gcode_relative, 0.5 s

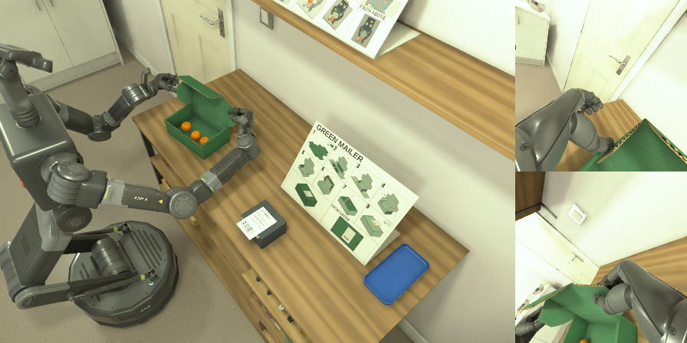R 652 -119 997, -17 97 -15, 98 17 0, 0, tips 16 37 124, 22 49 125, 4 50 126, -12 61 120, -28 49 110. L 569 167 990, 85 -25 -46, -28 -96 0, 61, tips 13 -10 125, 21 -86 125, 4 -86 126, -12 -87 122, -27 -88 109. Base. Camera 98 -1039 1932, 38 51 -78, 80 -60 0

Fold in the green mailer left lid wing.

T1 G91 G1 X0.0 Y0.4 Z0.1
T2 G91 G1 X14.7 Y-9.1 Z1.4 A0.6 B2.1 C-19.4 S65.0
T2 M100 (thumb) 1.8 1.8 0.8
